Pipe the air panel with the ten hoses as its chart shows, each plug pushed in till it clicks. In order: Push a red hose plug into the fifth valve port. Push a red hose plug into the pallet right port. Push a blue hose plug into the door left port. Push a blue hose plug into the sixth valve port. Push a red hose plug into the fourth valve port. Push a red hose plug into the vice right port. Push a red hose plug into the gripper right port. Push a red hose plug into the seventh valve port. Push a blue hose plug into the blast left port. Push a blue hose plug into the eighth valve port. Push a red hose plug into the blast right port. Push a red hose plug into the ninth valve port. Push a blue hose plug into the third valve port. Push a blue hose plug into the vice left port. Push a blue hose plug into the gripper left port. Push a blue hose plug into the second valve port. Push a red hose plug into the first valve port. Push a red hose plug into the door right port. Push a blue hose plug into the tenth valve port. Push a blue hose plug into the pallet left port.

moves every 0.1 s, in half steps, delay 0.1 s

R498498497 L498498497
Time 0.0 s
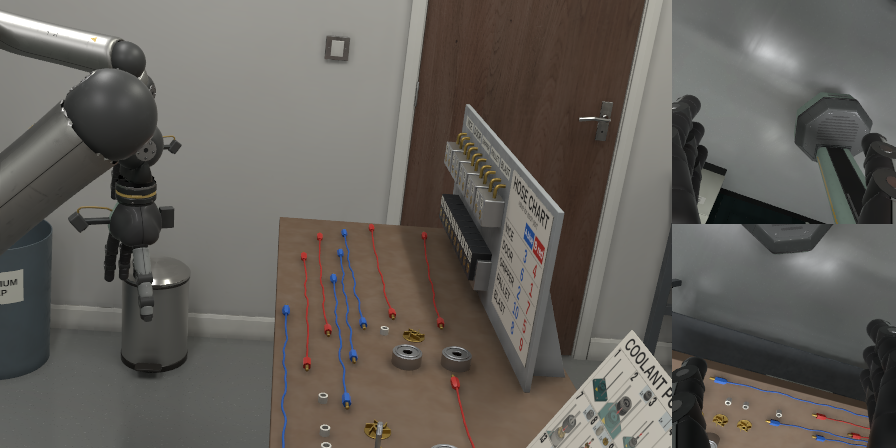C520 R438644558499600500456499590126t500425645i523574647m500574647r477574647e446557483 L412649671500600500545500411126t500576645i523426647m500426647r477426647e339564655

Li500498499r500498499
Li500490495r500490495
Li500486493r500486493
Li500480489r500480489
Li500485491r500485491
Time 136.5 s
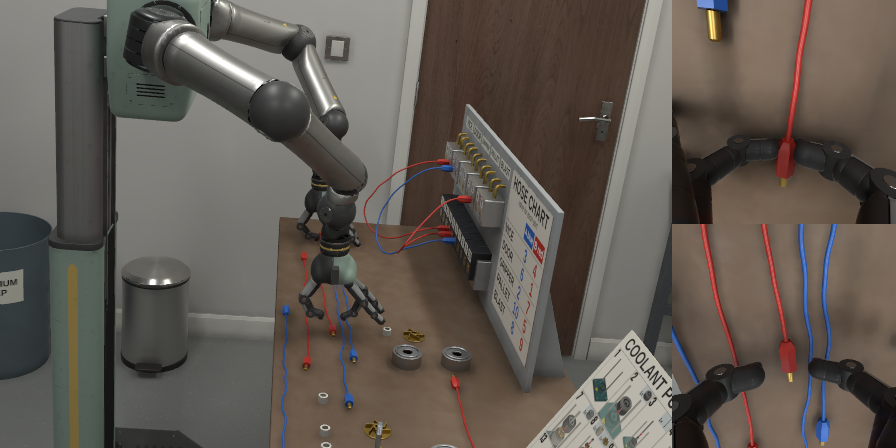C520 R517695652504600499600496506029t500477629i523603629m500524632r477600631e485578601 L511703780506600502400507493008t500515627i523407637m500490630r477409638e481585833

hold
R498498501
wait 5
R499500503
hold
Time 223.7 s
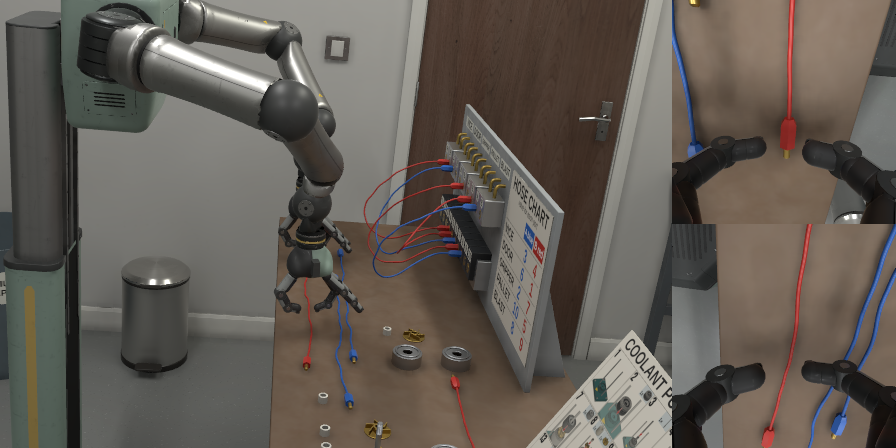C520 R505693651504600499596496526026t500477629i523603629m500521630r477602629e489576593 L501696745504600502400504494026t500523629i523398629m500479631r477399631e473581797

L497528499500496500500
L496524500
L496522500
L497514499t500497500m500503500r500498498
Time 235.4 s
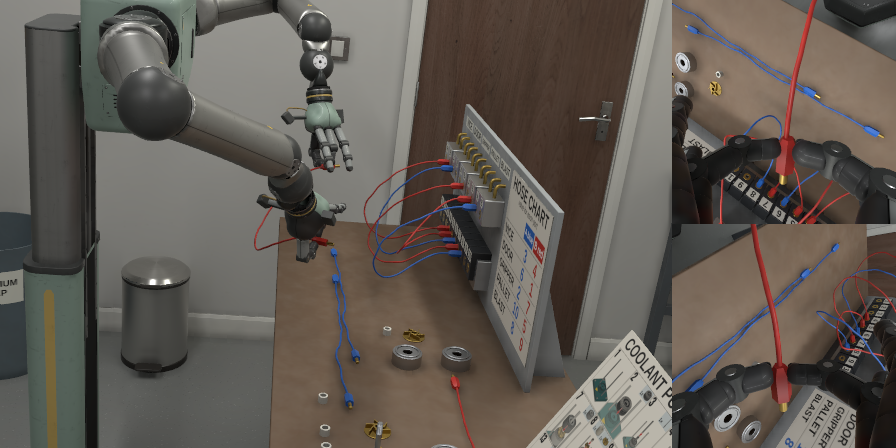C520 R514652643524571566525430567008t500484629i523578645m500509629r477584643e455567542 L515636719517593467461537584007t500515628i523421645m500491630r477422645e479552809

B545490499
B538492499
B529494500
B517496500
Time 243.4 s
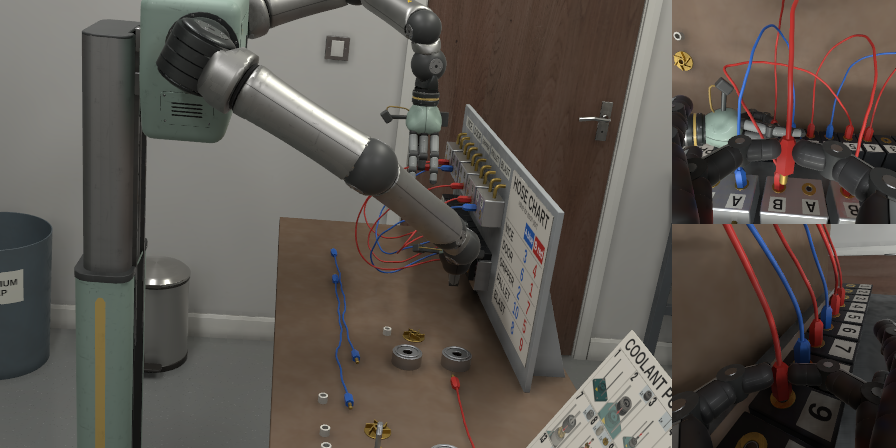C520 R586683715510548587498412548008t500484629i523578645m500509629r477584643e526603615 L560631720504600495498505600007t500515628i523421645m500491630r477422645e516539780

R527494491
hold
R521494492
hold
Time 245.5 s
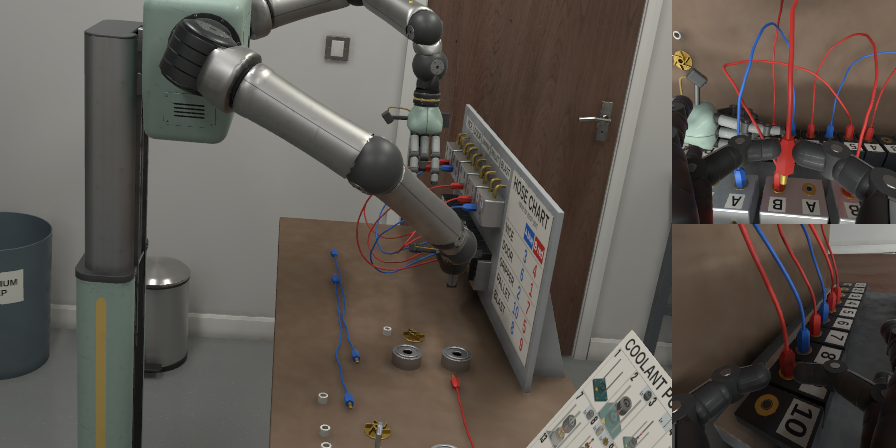C520 R582679701512548587498413549022t500478629i523587640m500517630r477587641e524596593 L561631720503600495498505600007t500515628i523421645m500491630r477422645e516539780

R450480404i500511492
R449476407499502503500r500511492e465468414
R449470407491512508500i500504497m500501500r500506495e462450413
R447462408484522512500
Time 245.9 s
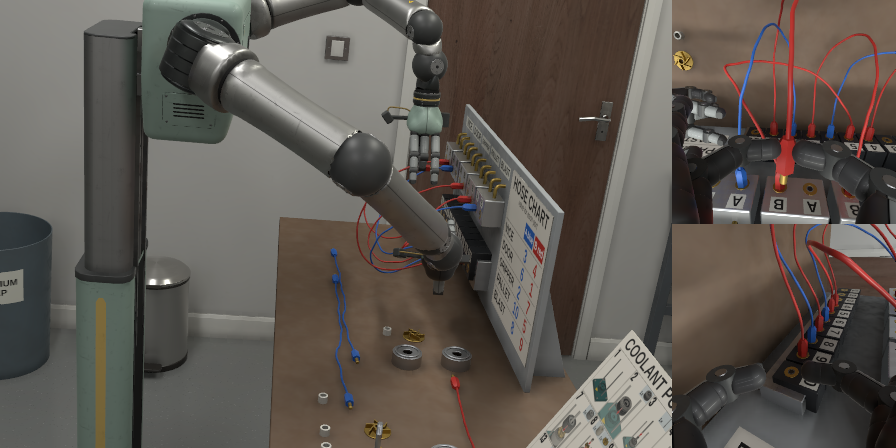C520 R571674680514550586500414550026t500477629i523600631m500520630r477597634e516587572 L561631720503600495498505600007t500515628i523421645m500491630r477422645e516539780

R447454411477530516500i500502499r500505496
R445450412473538521500 L496498498
R448446412471542522500 L499502487503500501500
R447446411469542523500e445438447 L503506470505500501500e519486454
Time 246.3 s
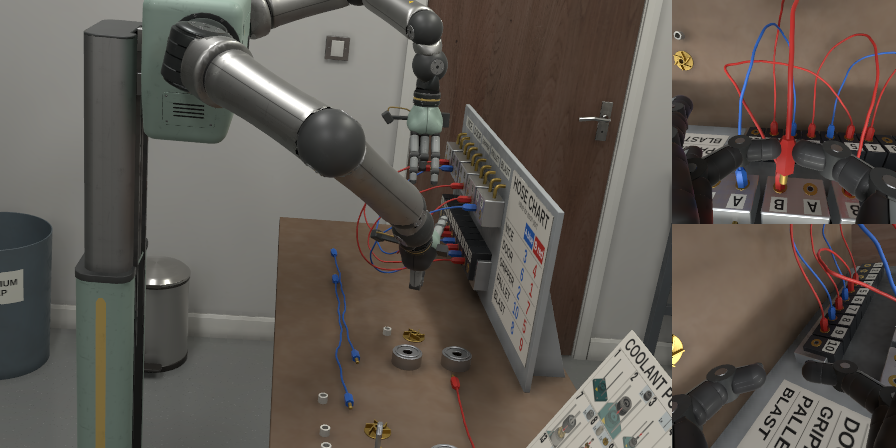C520 R560664659526566570526425561026t500477629i523602630m500521630r477602630e501574553 L561631719503600495498505600007t500515628i523421645m500491630r477422645e517539779

R449448411469542523500 L509510441510500501500e531482416
R450448409467544522500i500502498 L515516412514500501500e542492379
R452448408467544522500 L521522402516500500500e540506364
R453448409468542524500 L527526409516500500500
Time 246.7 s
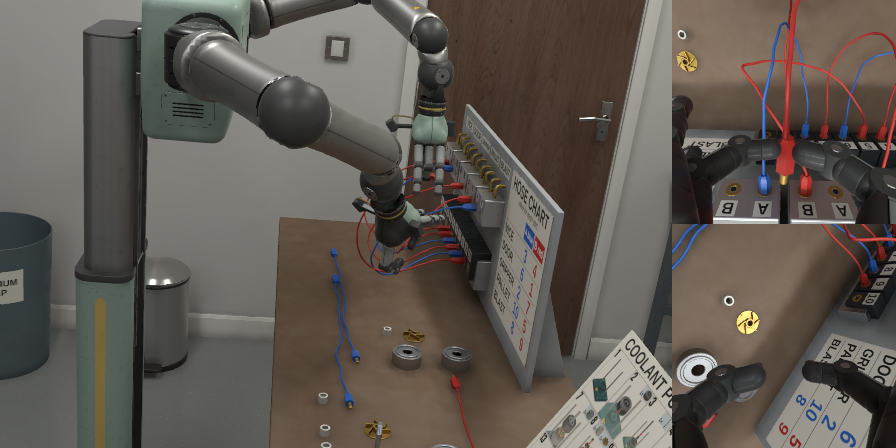C520 R548653639532585543557447562026t500477629i523601631m500521630r477603629e490563546 L564634704502600504498496600007t500515628i523421645m500491630r477422645e525537755

R458456422471538522500 L539534444
R465462437475532517500 L550540475504500500500
R478474464483520510500 L552542502
R491486485490510506500 L543538509
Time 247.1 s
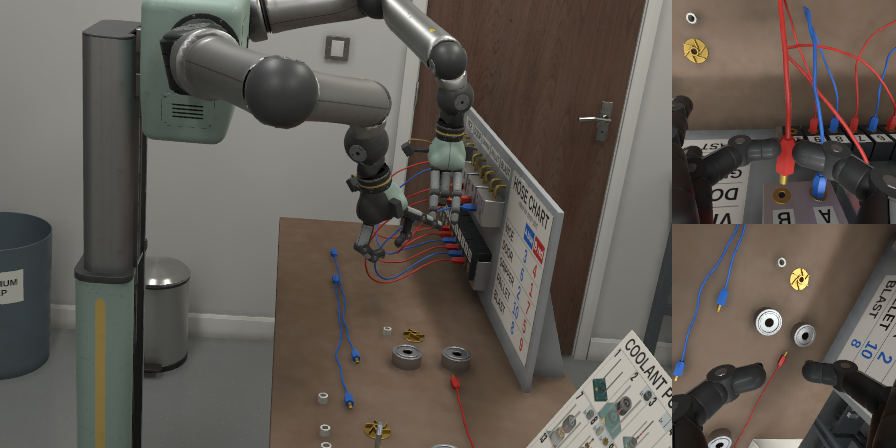C520 R540644622528594519578466553026t500477629i523601631m500521630r477603629e489557545 L574642693501599511498489599007t500515628i523421645m500491630r477422645e528545737

L526526508
L509514504
L501504502
hold
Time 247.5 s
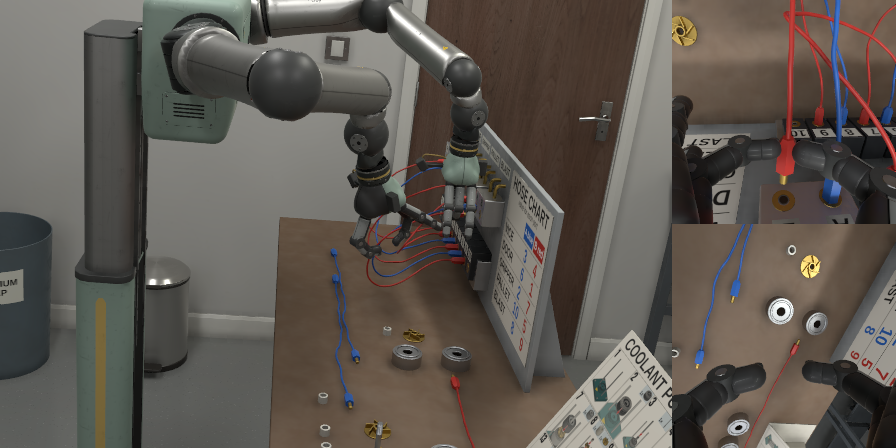C520 R540644621527595516580469551026t500477629i523601631m500521630r477603629e490556545 L579648694501599511498489599007t500515628i523421645m500491630r477422645e529549735

hold
R498498504
hold
hold
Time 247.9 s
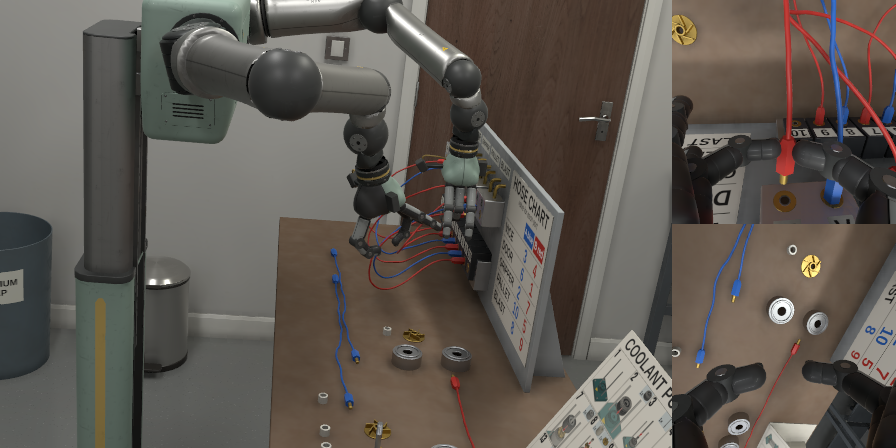C520 R540643621527595515580469551026t500477629i523601631m500521630r477603629e490556546 L579648694502599511498490599007t500515628i523421645m500491630r477422645e529549735

R498498504 L498498504
R497498507 L497498507
hold
hold
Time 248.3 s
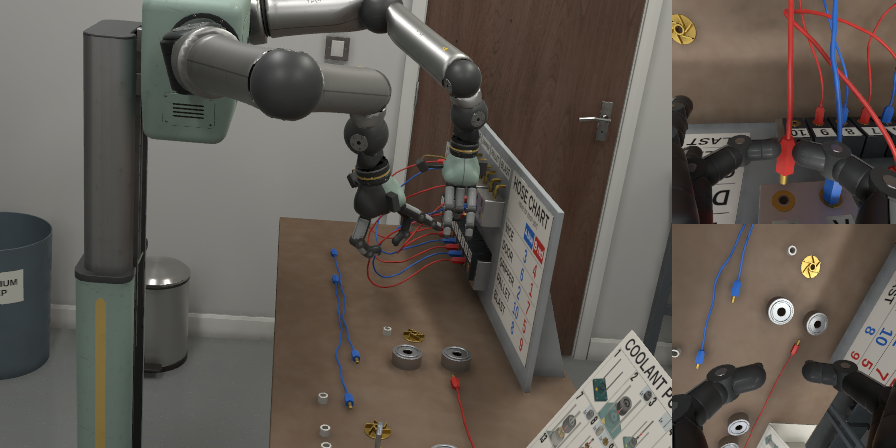C520 R540644622527595515580469552026t500477629i523601631m500521630r477603629e490556546 L579648694502599511498489599007t500515628i523421645m500491630r477422645e529549735

hold
hold
hold
L504494500500498496500
L513490499499496491500
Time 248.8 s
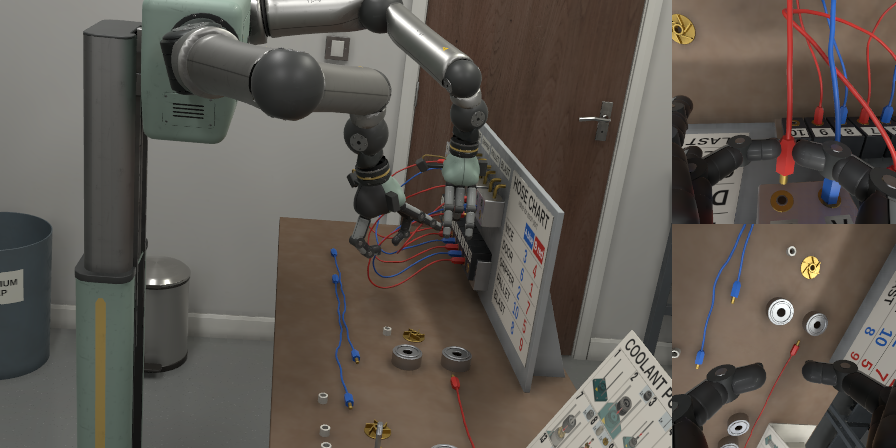C520 R540644622527595515580469551026t500477629i523601631m500521630r477603629e490556546 L580647694503599511497490599007t500515628i523421645m500491630r477422645e529548735

L514492501500496493500
L514498503
L512502504
L509504504
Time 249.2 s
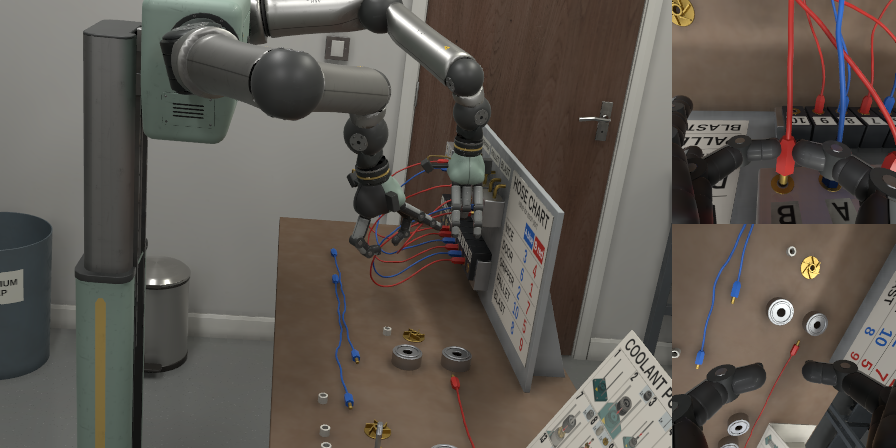C520 R540644622527595515580469551026t500477629i523601631m500521630r477603629e490556546 L584647694506599511495489599007t500515628i523421645m500491630r477422645e529549734

L507506503
L507506503
L505502501
L505496501
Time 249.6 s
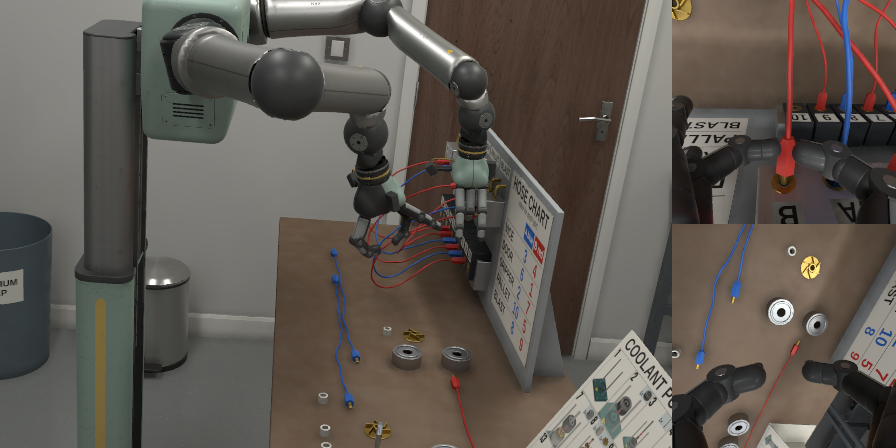C520 R539643622527595515580469551026t500477629i523601631m500521630r477603629e490556546 L585648694506599511495489599007t500515628i523421645m500491630r477422645e529550732

L509494499499500498500
L511494498500500496500
L509494499t500484490m500523482
hold
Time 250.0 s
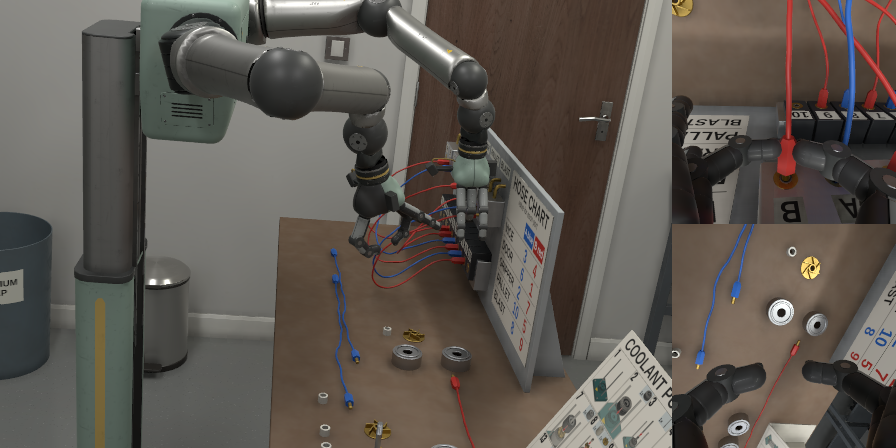C520 R539643622527595515580469552026t500477629i523601631m500521630r477603629e491556546 L587647694508599511494490599007t500516628i523421645m500491630r477422645e529550732

L503496501500502500500
hold
hold
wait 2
L510496497500504496500
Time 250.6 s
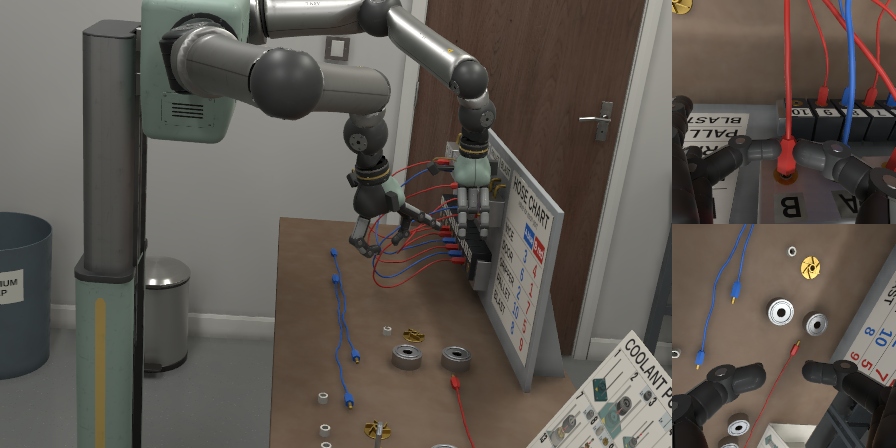C520 R539643622527595515580469551026t500477629i523601631m500521630r477603629e490556546 L587647694507599511495489599007t500516628i523421645m500491630r477422645e529550732

L518496494499506491500
L522496494499506491500
L523496496t500484490m500524481
L526498496
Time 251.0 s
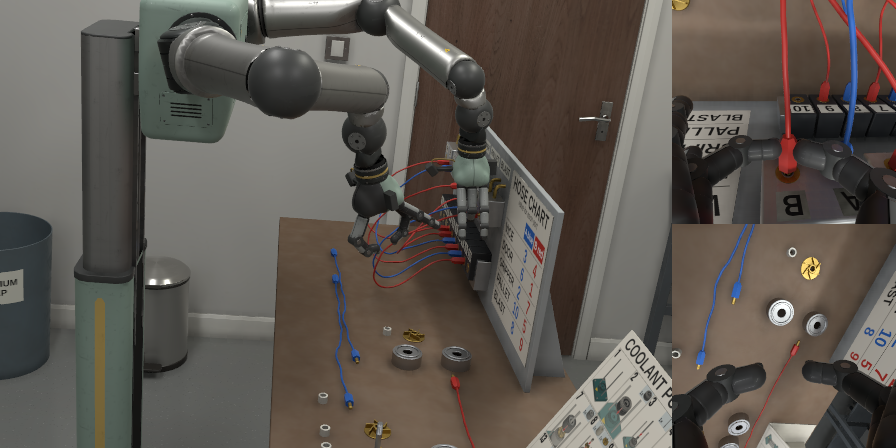C520 R539643622527595515580469552026t500477629i523601631m500521630r477603629e491556546 L587647694511599511497489599008t500516629i523421645m500491630r477422645e529550732

L527498498
L526498496
L524496497
L524496497
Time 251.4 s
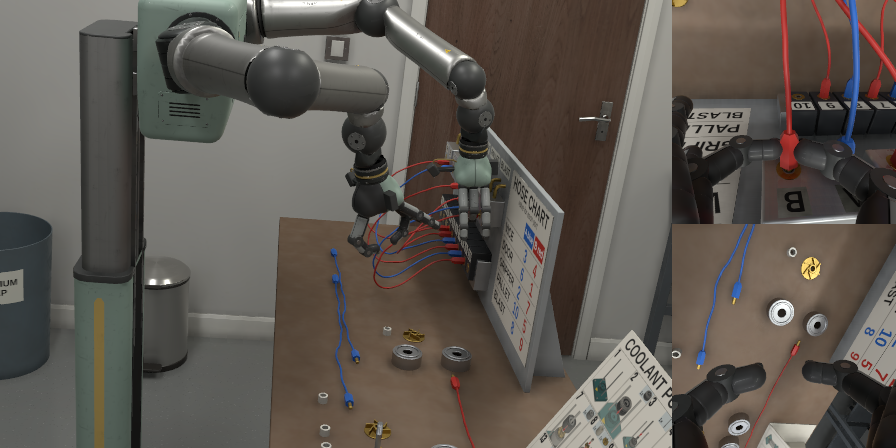C520 R539643622527595515580469551026t500477629i523601631m500521630r477603629e491556546 L588647694511599511497489599008t500517629i523421645m500492630r477422645e529551731

L524496497
hold
hold
hold
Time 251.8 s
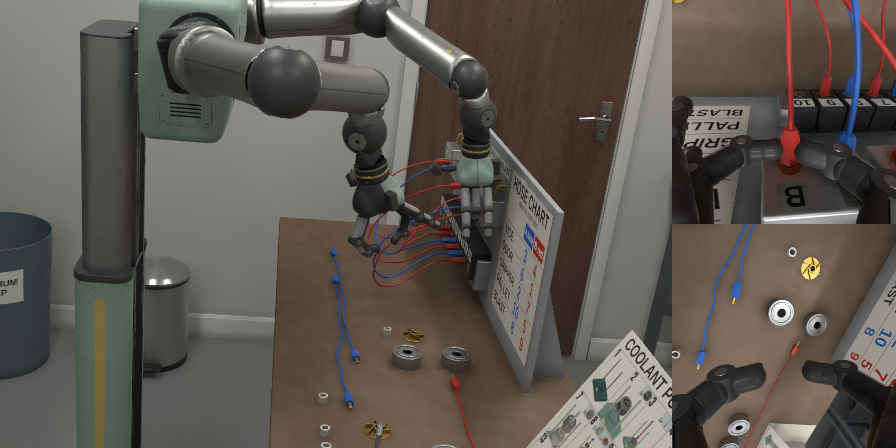C520 R539643622527595515580469552026t500477629i523601631m500521630r477603629e491556546 L589647694511599511497489599008t500517629i523421645m500492630r477422645e529551730

L519496496500502496500
L519496496499502494500
L519496496499504491500
L520496495500504488500
L520496495499502491500
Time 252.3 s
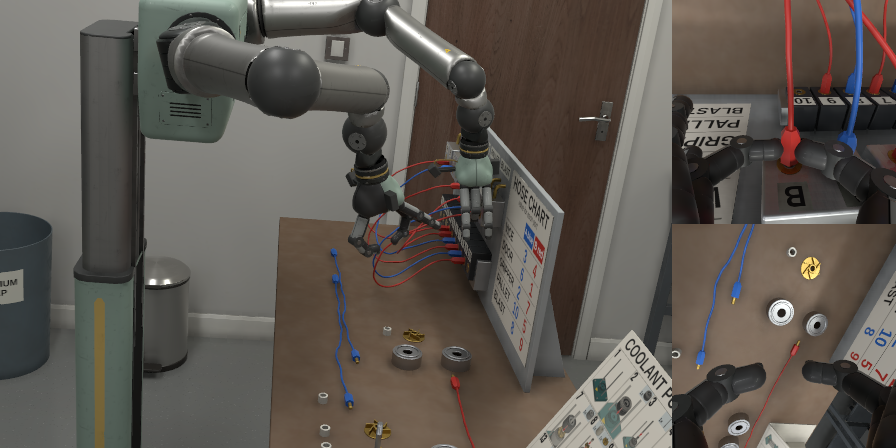C520 R539643622527595515580469552026t500477629i523601631m500521630r477603629e491556546 L589647694515598511497489599008t500517629i523421645m500492630r477422645e529550733

L520498495
L522498494
L522500494
L523502496
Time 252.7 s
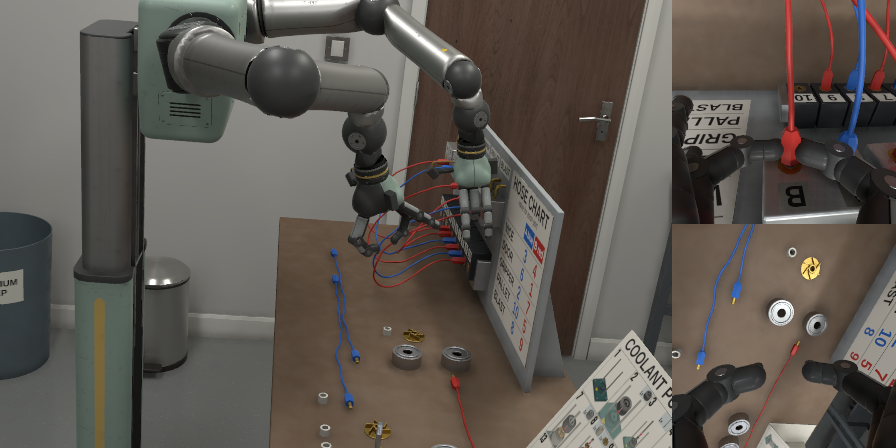C520 R539643622527595515580469552026t500477629i523601631m500521630r477603629e491556546 L589647694517598511497489599008t500518629i523421645m500492629r477422645e529550733

L524504497
L522502498e498496489
R504502500 L523500500
hold
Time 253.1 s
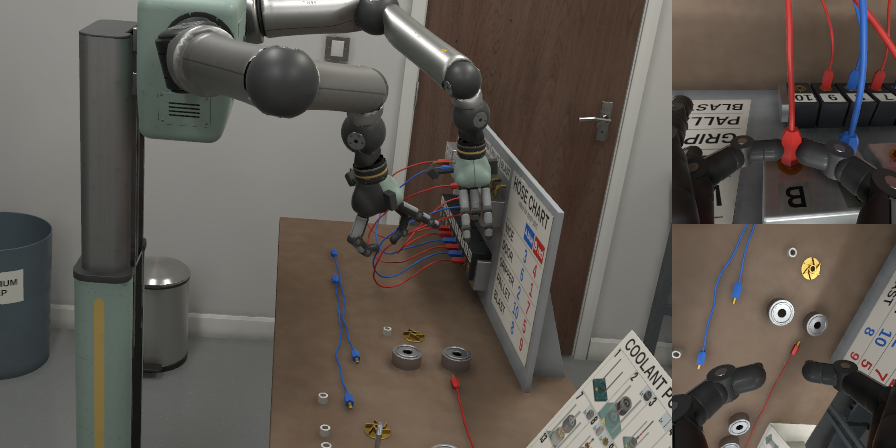C520 R539643622527595515580469551026t500477629i523601631m500521630r477603629e491556546 L590647694517598511497489599008t500518629i523421645m500492629r477422645e529549732

hold
hold
L524498497
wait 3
L522498498
hold
L522496501
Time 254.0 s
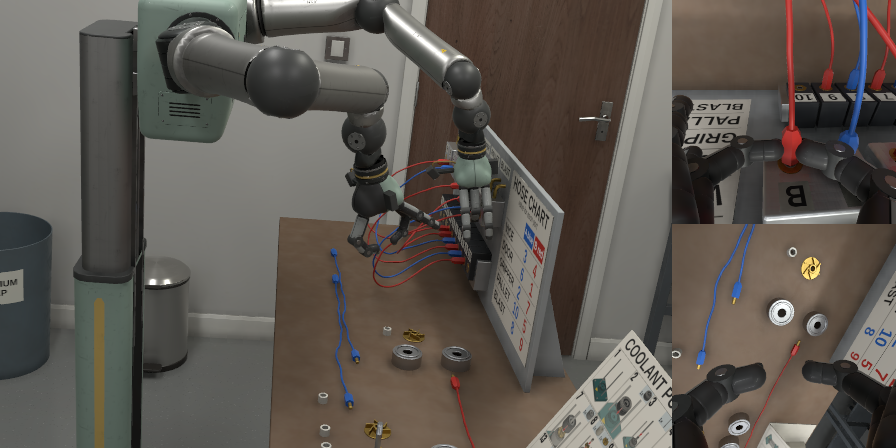C520 R539643622527595515580469551026t500477629i523601631m500521630r477603629e491556546 L590647694517598511497489599008t500518629i523421645m500492629r477422645e529549732

L522496501498502497500
hold
L523498500
L523500500
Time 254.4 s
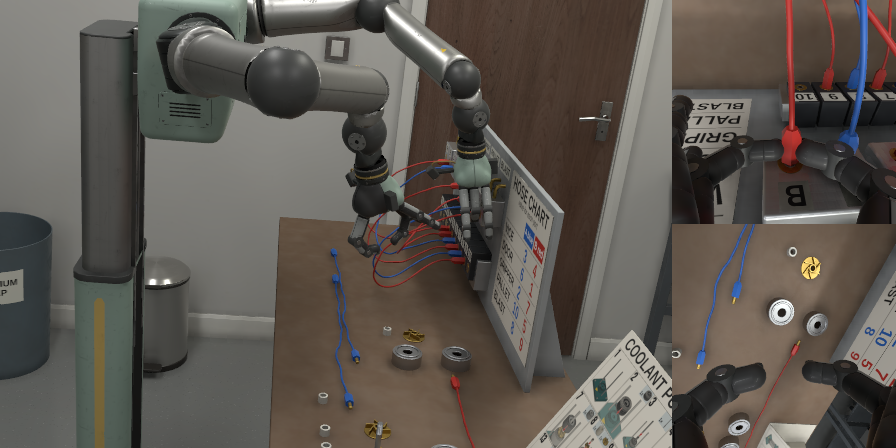C520 R539643622527595515580469551026t500477629i523601631m500521630r477603629e491556546 L590647694518598511497490599008t500518629i523421645m500492629r477422645e529549733

L523502500
L523504500
L524506502
L524506505
L524504505
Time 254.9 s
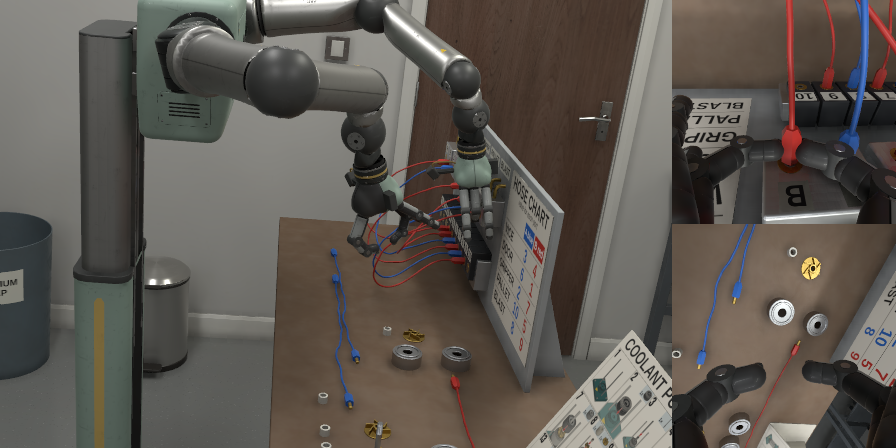C520 R539643622527595515580469551026t500477629i523601631m500521630r477603629e491556546 L590647694518598511497490599008t500518629i523421645m500492629r477422645e529549733

L525502506
hold
L526500505
L527500502
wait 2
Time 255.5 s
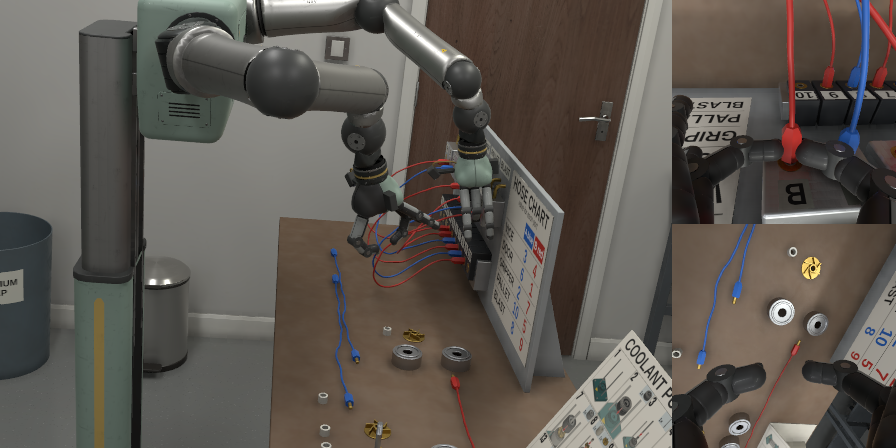C520 R539643622527595515580469551026t500477629i523601631m500521630r477603629e491556546 L590647694518598511497490599008t500518629i523421645m500492629r477422645e529549733

hold
L524500505
hold
L522498506
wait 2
L524500505
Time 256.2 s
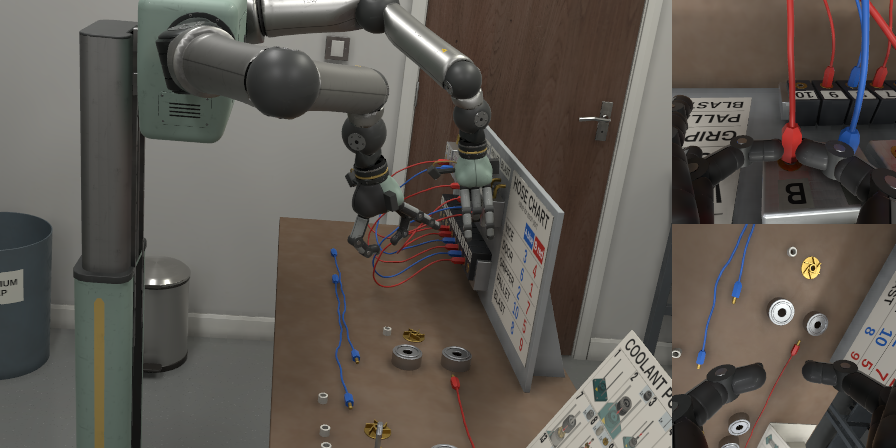C520 R539643621527595515580469551026t500477629i523601631m500521630r477603629e491556546 L590647694518598511497490599008t500518629i523421645m500492629r477422645e529549733

L525502504
L525506504
L524508505
L525510506
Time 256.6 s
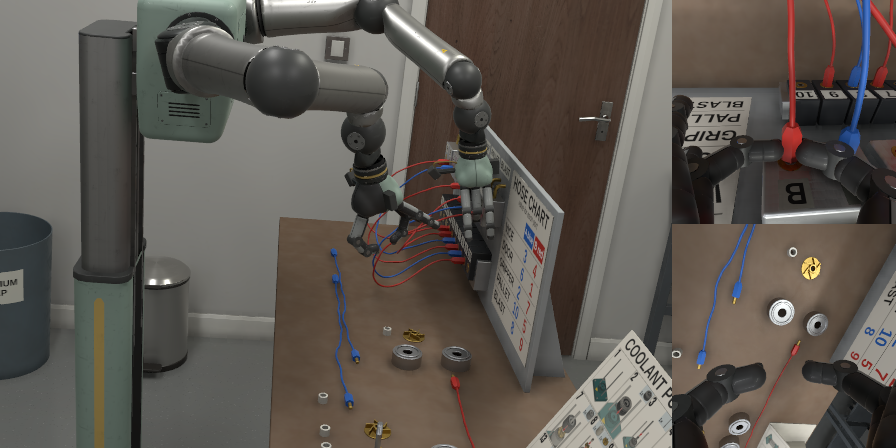C520 R538643622527595515580469552026t500477629i523601631m500521630r477603629e491556546 L591647694518598511497490599008t500518629i523421645m500492629r477422645e529549733

L526510508
L525508511m500522484
L527506510
L527504510
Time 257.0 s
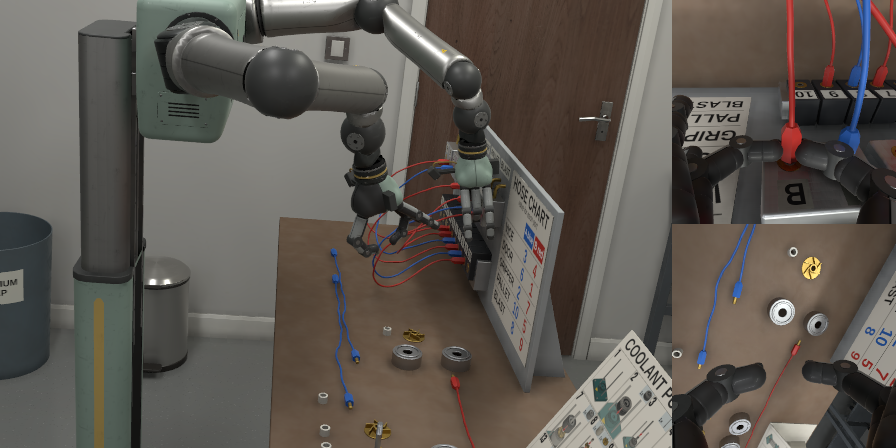C520 R538643621527595515580469551026t500477629i523601631m500521630r477603629e491556546 L591647694518598511498490599008t500517628i523421645m500492628r477422645e529549733

L528504509
L527504507
hold
hold
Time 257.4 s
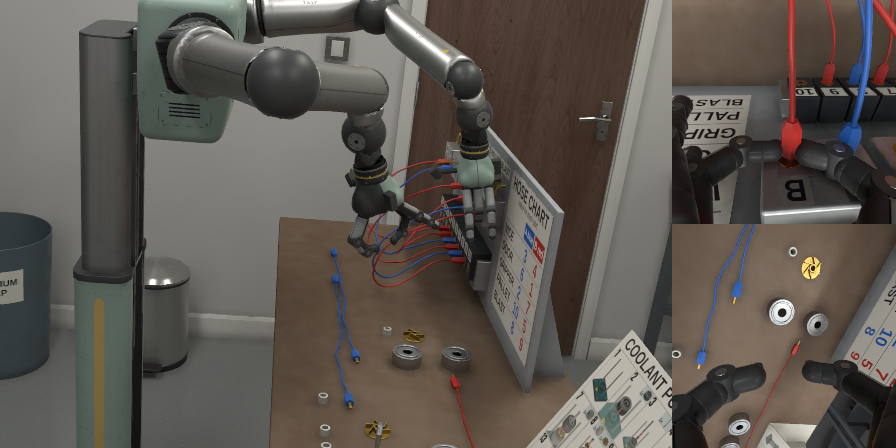C520 R539643622527595515580469551026t500477629i523601631m500521630r477603629e491556546 L592647694518598511498490599008t500517628i523421645m500492628r477422645e529549733

hold
L515504505
L507504503
L499502503
L495502503
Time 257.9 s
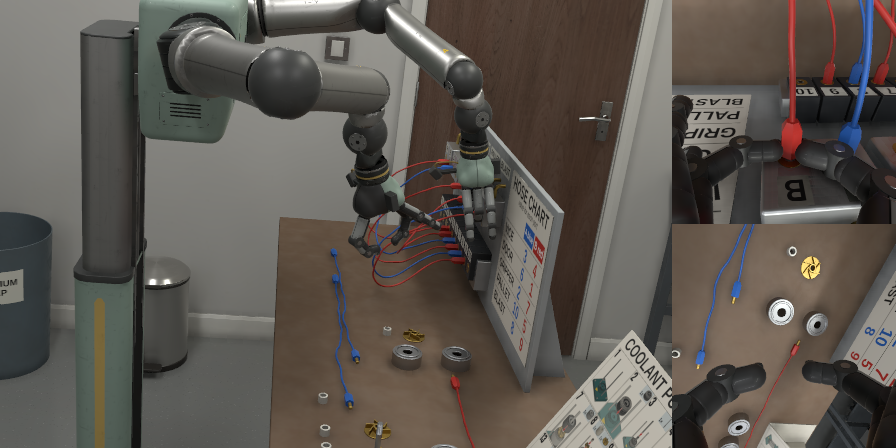C520 R540644622527595515580469551026t500477629i523601631m500521630r477603629e491556546 L592647694519598510497490599008t500517628i523421645m500492628r477422645e529549734

L494502501
hold
hold
hold
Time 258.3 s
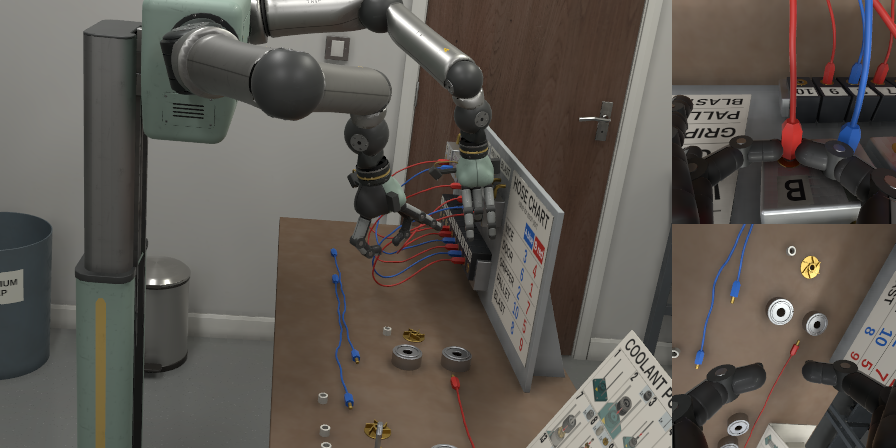C520 R540644622527595515580469551026t500477629i523601631m500521630r477603629e490556546 L591647694519598510497490599008t500517629i523421645m500492629r477422645e529548735

L489504502500500504500
L482502501501498509500
L473502502499496514500
L466502502499496517500t500483489m500523482
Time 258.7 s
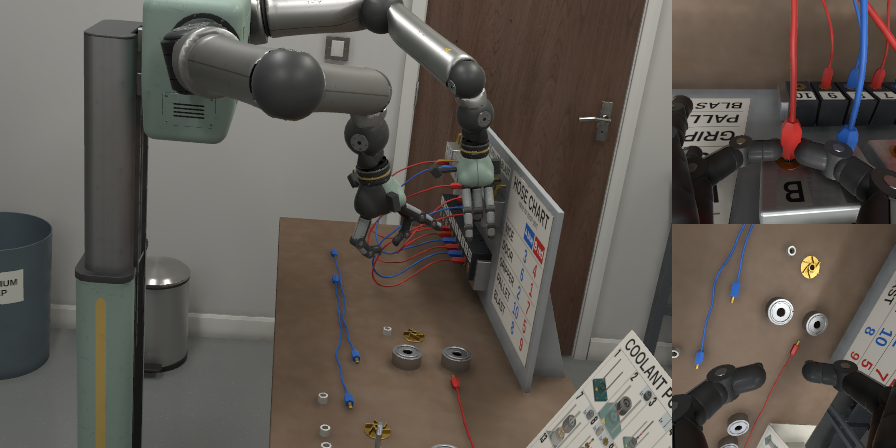C520 R540644621527595515580469551026t500477629i523601631m500521630r477603629e490556546 L589647694513599511496490599008t500517629i523421645m500491630r477422645e529549733

L466502502498496513500
L473500505500498507500
L484498505
hold
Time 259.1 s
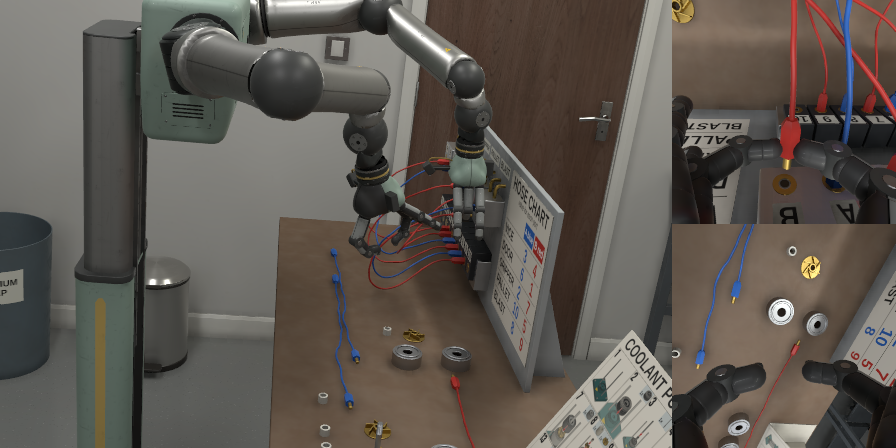C520 R539643622527595515580469551026t500477629i523601631m500521630r477603629e490556546 L584647694506599510495490599007t500516629i523421645m500491630r477422645e529549734

hold
hold
L491498501m500524480
L485496502
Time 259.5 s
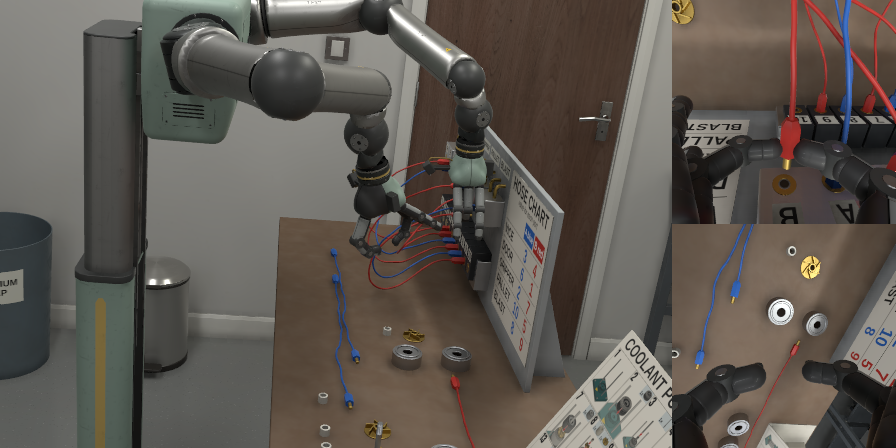C520 R540644621527595515580469551026t500477629i523601631m500521630r477603629e490556546 L584648694506599510495490599007t500516629i523421645m500491630r477422645e529549734

L473492502
L459488501
L445486505500496500500
L433488509498492501500e496482540
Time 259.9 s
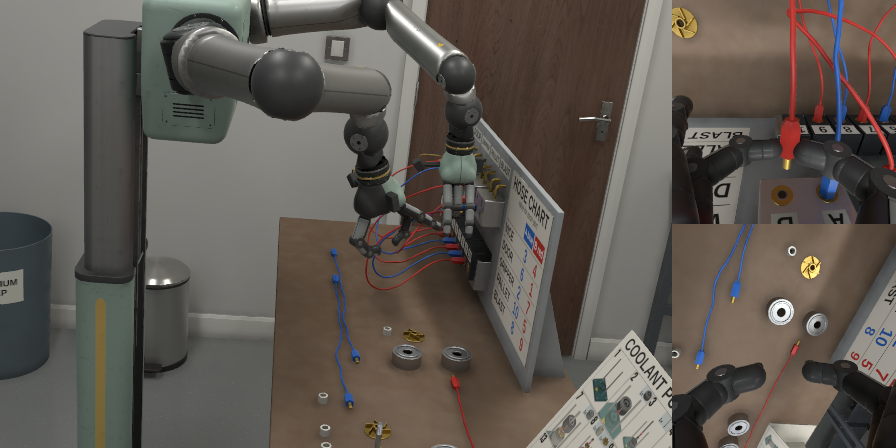C520 R540644622527595515580469551026t500477629i523601631m500521630r477603629e490556546 L576646694506599511494490599007t500516629i523421645m500491630r477422645e528546740

L415498521496484500500e495490561
L399512530495476499500e494506576
L387526537493472500500e492518577
L386536540494470501500e491524571
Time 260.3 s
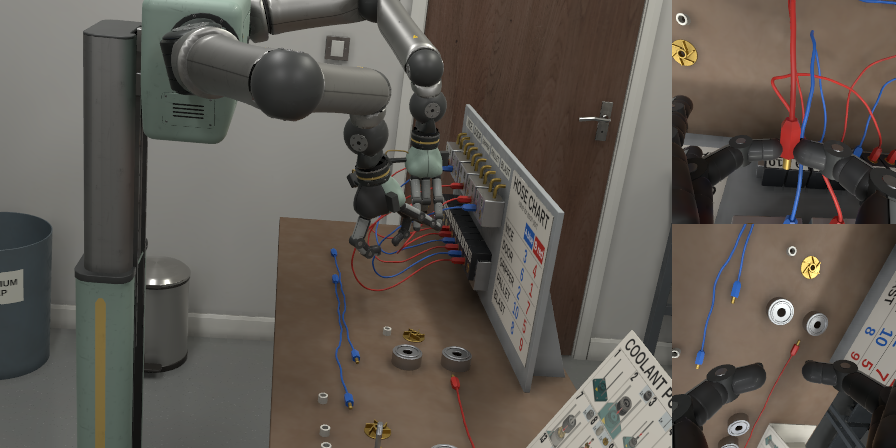C520 R539644622527595515580469551026t500477629i523601631m500521630r477603629e490556546 L555648700506600508478494597007t500516629i523421645m500491630r477422645e527546756

L385540541492470502500e489532567
L387540537491470501500e487538564
L387544537494470501500e488540554
L388550539494470501500t500485490m500524479e487544545
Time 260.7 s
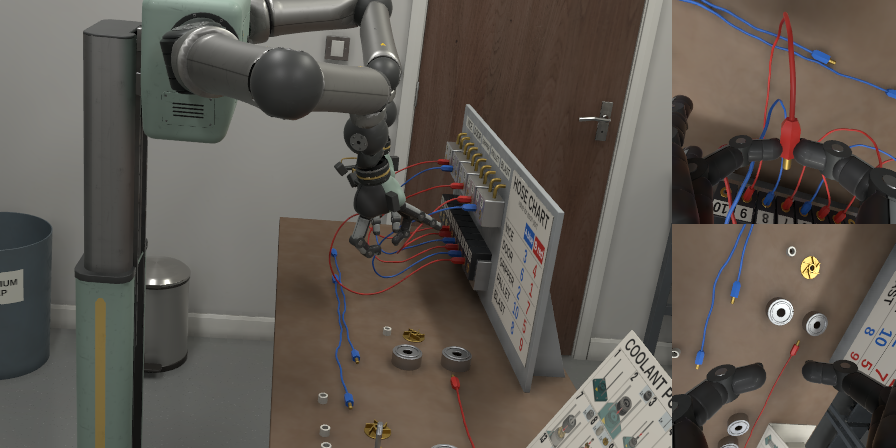C520 R540644622527595515580469551026t500477629i523601631m500521630r477603629e490556546 L530658708504600504456499590007t500516629i523421645m500491630r477422645e524554770

L398560535494472501500e489554539
L404572534494474501500e490564534
L410580533496476500500
L415582530496478500500
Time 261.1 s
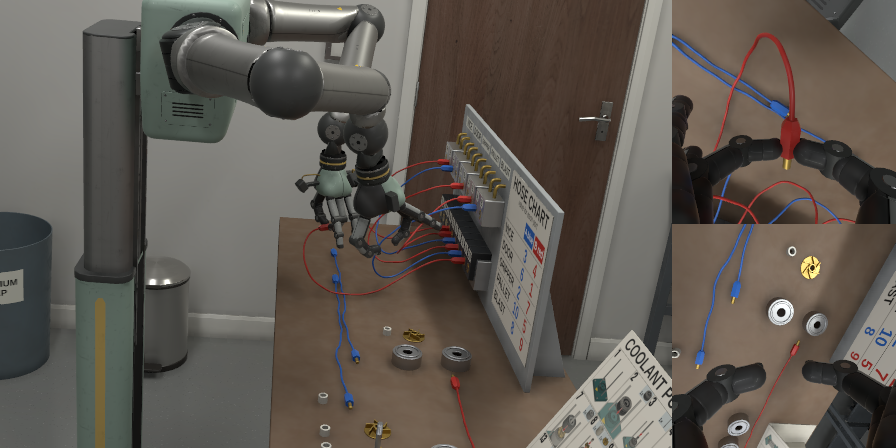C520 R539644622527595515580469551026t500477629i523601631m500521630r477603629e490556546 L509674715504600500439502579007t500516629i523421645m500491630r477422645e521567777

L428578524496484500500
L441574521497490499500
L458566516499494498500e471572522
L471558510e469566523
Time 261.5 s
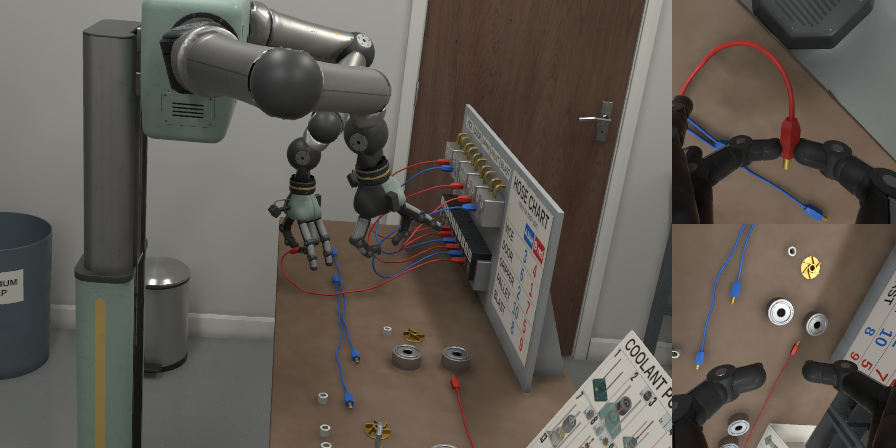C520 R539643622527595515580469551026t500477629i523601631m500521630r477603629e490556546 L496691720504600498432504573007t500516629i523421645m500491630r477422645e516584782

L482548506
L492538502t500488493m500520484
L498528501t500496498m500508496
L498518501t500501500m500501500
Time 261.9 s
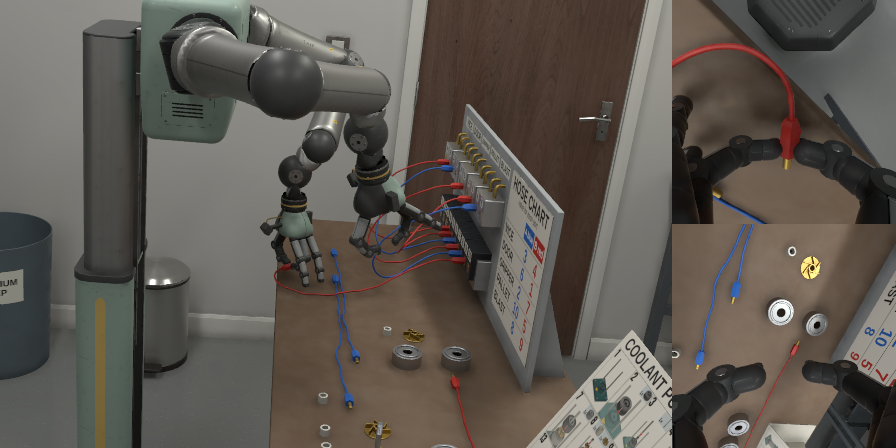C520 R540644622527595515580469551026t500477629i523601631m500521630r477603629e490556546 L494700720504600498432504573008t500516629i523421645m500491630r477422645e513592784

Lm500499500
L498502501t500501500
Lt500501500m500499500
L497498499t500504500m500497500
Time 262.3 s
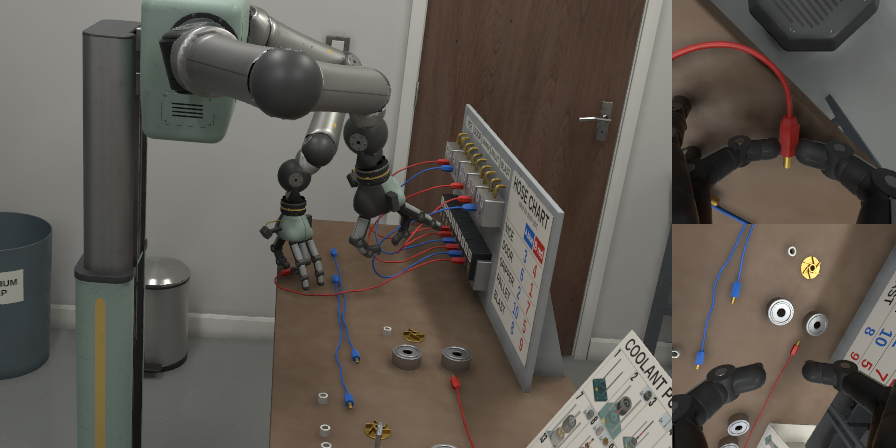C520 R539644622527595515580469551026t500477629i523601631m500521630r477603629e490556546 L494701720505600498432505573010t500518629i523420644m500490630r477422644e512593784

L493488497t500507500i500495497m500491500r500493497
L491476493t500507500i500488493m500490500r500488493
L489466490i500485491r500486492
L485462490t500501500i500485490r500486491
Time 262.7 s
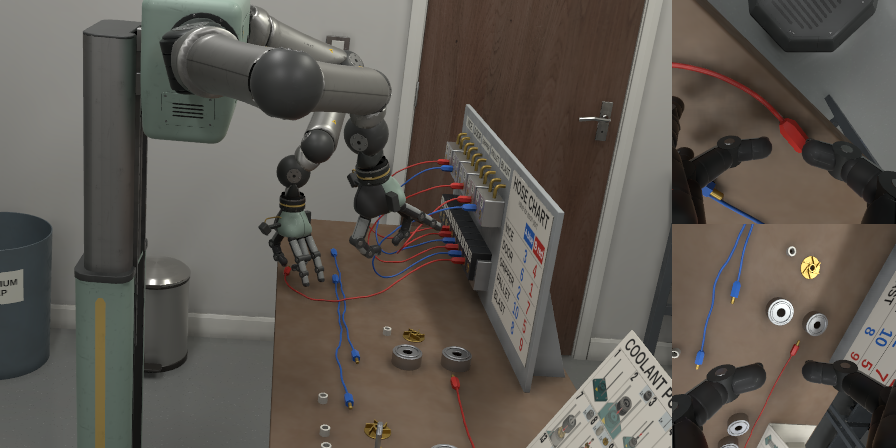C520 R540644622527595515580469551026t500477629i523601631m500521630r477603629e490556546 L493696719504600498432504573026t500524629i523410639m500481631r477412639e514591783

L489470493t500499500i500488491m500498500r500490493e516482484
L493482497r500491493
L495492499i500496496r500494495
Li500498498
